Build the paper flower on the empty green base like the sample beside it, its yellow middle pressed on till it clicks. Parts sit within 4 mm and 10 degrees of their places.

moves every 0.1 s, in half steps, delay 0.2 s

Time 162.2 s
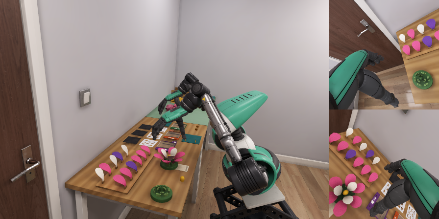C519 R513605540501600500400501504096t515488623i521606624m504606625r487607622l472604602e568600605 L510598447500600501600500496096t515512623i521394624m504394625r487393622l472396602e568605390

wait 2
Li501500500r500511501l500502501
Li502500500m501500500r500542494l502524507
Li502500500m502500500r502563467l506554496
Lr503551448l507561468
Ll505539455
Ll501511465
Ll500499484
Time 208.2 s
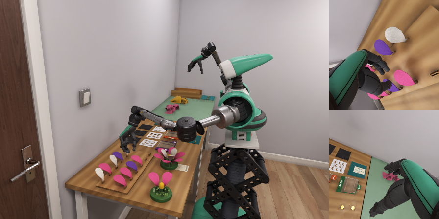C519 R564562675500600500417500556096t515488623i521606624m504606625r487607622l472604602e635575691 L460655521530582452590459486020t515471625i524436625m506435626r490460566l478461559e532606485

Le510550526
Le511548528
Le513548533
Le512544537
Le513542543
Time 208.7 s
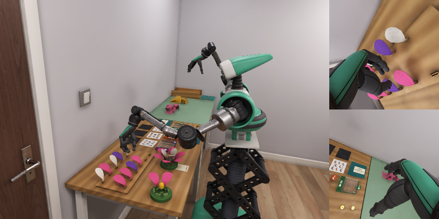C519 R564562675500600500417500556096t515488623i521606624m504606625r487607622l472604602e635575691 L460655521530582452590459486020t515471625i524436625m506435626r490460566l478461559e534619491

Le513540545
Le514538549
Le514534549
hold
hold
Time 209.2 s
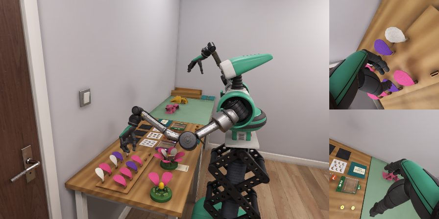C519 R564562675500600500417500556096t515488623i521606624m504606625r487607622l472604602e635575691 L460655521530583452590459486020t515471625i524436625m506435626r490460566l478461559e537630502

hold
L500536498497500493500t500501500i500499500
L500570498496500485500t500502500i500498500m500499500
L509566497492500474500
L515534496489500468500m500499500
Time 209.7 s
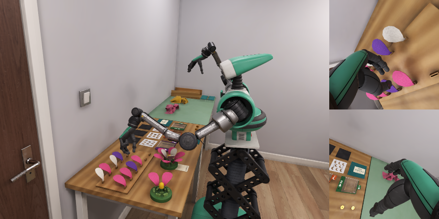C519 R565562675500600500417500556096t515488623i521606624m504606625r487607622l472604602e635575691 L460660521532581451589456487021t515471625i524435625m506435626r490460566l478461559e538632506

L517516495488500465500
L519512493489500468500
L532510489492500474500
L543508487495500481500
L535506488496500489500
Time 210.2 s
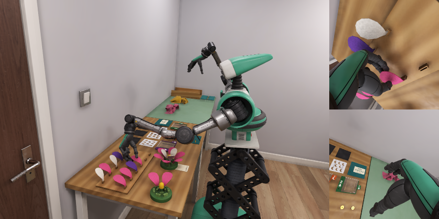C519 R564562675500600500417500556096t515488623i521606624m504606625r487607622l472604602e635575691 L465668519553564444573432492024t515473625i524434625m506434626r490460566l478461559e534627513

hold
hold
hold
hold
hold
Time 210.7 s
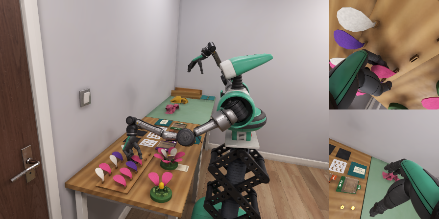C519 R564562675500600500417500556096t515488623i521606624m504606625r487607622l472604602e635575691 L471668517557559443569428493024t515473625i524434625m506434626r490460566l478461559e536629511

Lt500494500i500505500m500506500
hold
Lt500494500i500505500m500506500
Lt500495500i500505500m500506500
Lt500495500i500505500m500506500
Lt500495500i500506500m500506500
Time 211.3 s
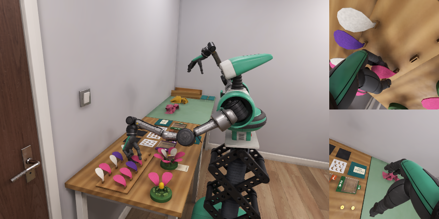C519 R564562675500600500417500556096t515488623i521606624m504606625r487607622l472604602e635575691 L470668517557559443569428493012t515467625i524439625m506440626r490460566l478461559e536629511

Lt500495500i500506500m500506500
Lt500495500i500506500
Lt500498499i499501499m500502499
Lt501493497i499502498m499503497r500500499
L500492500t501491496i499502498m499505496r500500497l501500497
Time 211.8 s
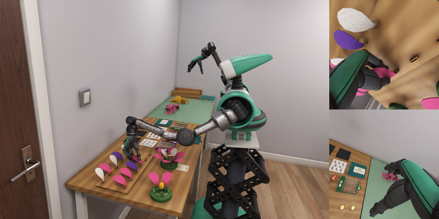C519 R564562675500600500417500556096t515488623i521606624m504606625r487607622l472604602e635575691 L470668518557559443569428493000t515462625i524447626m507447627r490460566l478461559e536629511

L502476500m499505497
L500458500r500500497e491482482
L498444502502502502500r500500497l501499498e476450449
L498436498500500500500i499503499l501499498e469424430
L506422491500496498500r500500497l500500498e468400426
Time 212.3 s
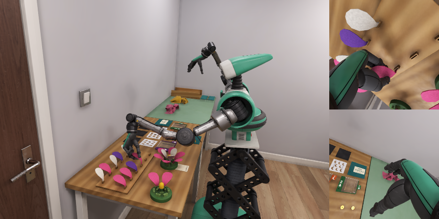C519 R564562675500600500417500556096t515488623i521606624m504606625r487607622l472604602e635575691 L470663518556560443569428493000t515460624i523447625m506448625r490460562l479461556e535628510

L511412484505490497500t500493498i499504499r500500497l500500498e475396431
L515428472513466496500e490412441
L520460463521440495500r499499498l500499498e501444447
L523480457525426496500e514472442
L526490452524424500500e526494429
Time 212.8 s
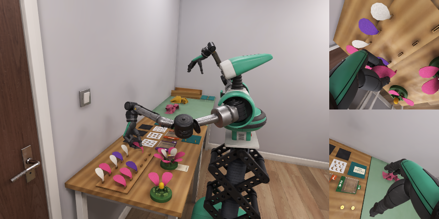C519 R564562675500600500417500556096t515488623i521606624m504606625r487607622l472604602e635575691 L473645515565561455568427499000t515461624i523447625m506448625r491460558l479460553e529606493

L529492450524424502500m500503499r500499499l500499499
L533494449524426504500
L537494449523426508500
L539496448522426512500m500504498r500499499
L541496448522426514500
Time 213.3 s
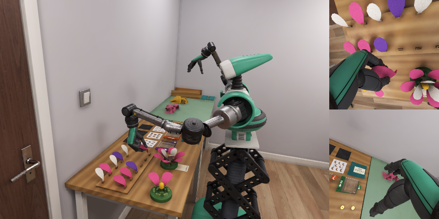C519 R564562675500600500417501556096t515488623i521606624m504606625r487607622l472604602e635575691 L481643505573566517561425527000t515460624i523447625m506448625r490458557l478459551e537604474

L541496450520426516500
L542496454517426517500
L544496457513426518500
L545498459509426516500e617374455
L544500459506424511500e603388479
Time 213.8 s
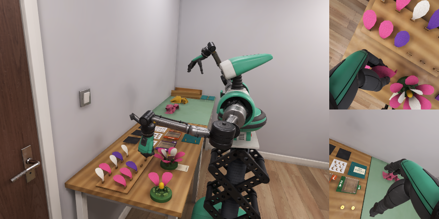C519 R564562675500600500417501556096t515488623i521606624m504606625r487607622l472604602e635575691 L490642494535566566546426550000t515460624i523447625m506448625r490458556l478459551e563596449

L544502459502422500500e582414494
L544502459499424492500e564432503
L542504458500424488500
L541504460502424486500
L541504462504424487500
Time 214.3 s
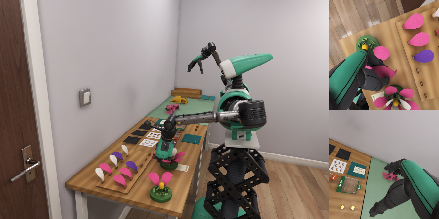C519 R565562675500600500417500556096t515488623i521606624m504606625r487607622l472604602e636574691 L499642485483565574507426567000t515460624i523447625m506448625r490458556l478459551e587569444

L543504465504424487500
L543504465506422487500
L541506464508422487500
L538506466510424490500
L536508470512426492500
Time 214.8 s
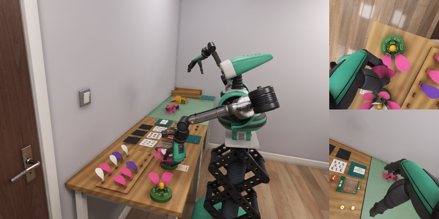C519 R565562675500600500417500556096t515488623i521606624m504606625r487607622l472604602e636575691 L509643474446566552456425550000t515460624i523447625m506448625r490458556l478459551e598557448

L528510476511434494500e495440540
L521512485509444495500e458408566
L516518489507452495500e439412573
L515540486504470499500e443458539
L515566482502486500500e448502505
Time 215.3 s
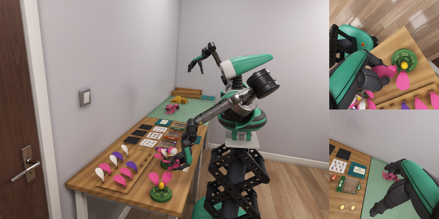C519 R565562675500600500417500556096t515488623i521606624m504606625r487607622l472604602e635575691 L516646467428567520434426509000t515461624i523447625m506448625r490458556l478459551e598543457

L510570488e449520489
L505560493e453520492
L502532500e470510497
Le488504500
hold
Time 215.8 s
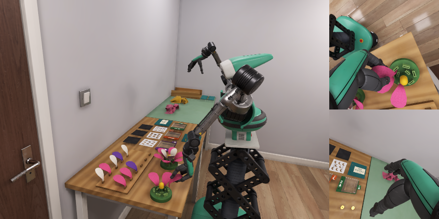C519 R564562675500600500417500556096t515488623i521606624m504606625r487607622l472604602e636575691 L518661464427567514433426501000t515460624i523447625m506448625r490458556l478459551e584540461

hold
L498502500492504497500
L496506501485506493500
L495508505481508493500
L497508508483508495500
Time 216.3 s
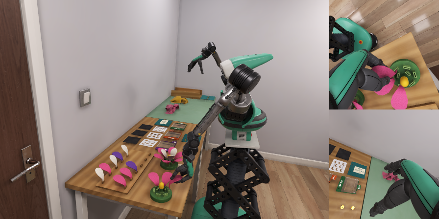C519 R565562675500600500417500556096t515488623i521606624m504606625r487607622l472604602e636575691 L518661464428568513432427505000t515461624i523447625m506448625r490458556l478459551e581540462

L499508506488506498500t500493498i499504498m500503499r500499499
L500508502496502499500
L500506500
L500506500
L499504504502500500500
